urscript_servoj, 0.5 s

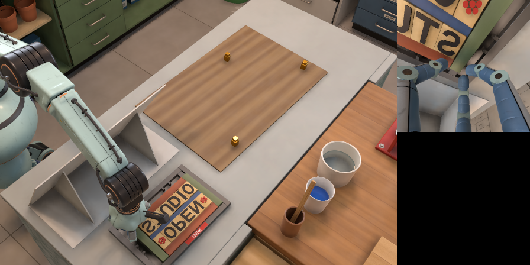R joints 96 66 49 7 72 86, -90 -652 44, 0 12 -99, -100 8 1, 24, tips 0 -36 146, 11 6 146, -10 6 146. Torso joints 279. Base. Camera -396 -1106 1116, 49 37 -79, 61 -79 1
servoj([1.6684, 1.1583, 0.8615, 0.1285, 1.2627, 1.5017])
rq_move(212)
set_thumb([0.000, -0.036, 0.146])
set_index([0.011, 0.006, 0.146])
set_middle([-0.010, 0.006, 0.146])
set_torso([0.279])
set_base([0.000, 0.000, 0.0000])

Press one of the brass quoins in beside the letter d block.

servoj([1.6346, 1.0180, 0.9816, 0.1550, 1.2125, 1.8910])
set_thumb([0.000, -0.035, 0.146])
set_middle([-0.009, 0.006, 0.146])
